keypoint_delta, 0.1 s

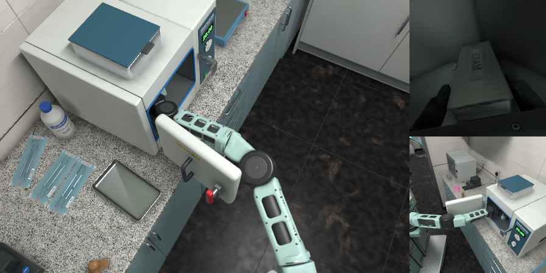R -259 1009 718, -57 22 79, 81 0 58, 80. Camera 1147, -1 90 44, 100 1 0

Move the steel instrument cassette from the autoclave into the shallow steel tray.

R503499499508501504490501493
